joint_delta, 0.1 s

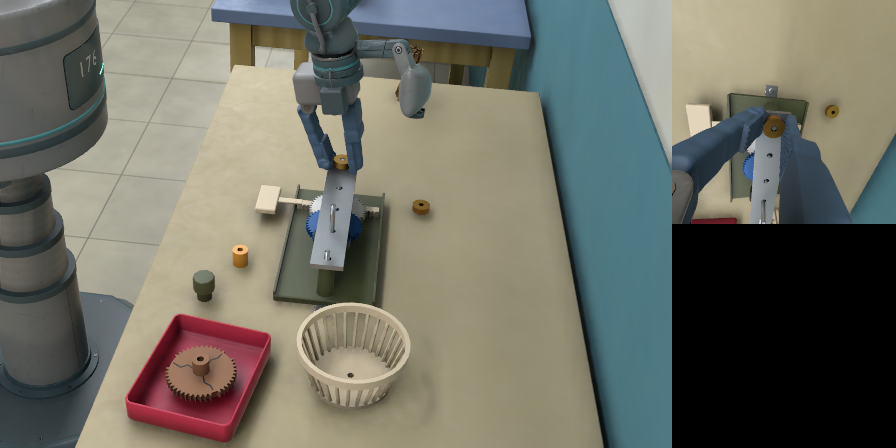R joints 11 52 108 5 10 81, 583 -106 79, 19 -2 -98, 97 -12 19, 24. Torso joints 256. Camera 656 -1173 771, -7 80 -60, 99 12 5

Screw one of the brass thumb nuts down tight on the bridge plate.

R496501497438502614511
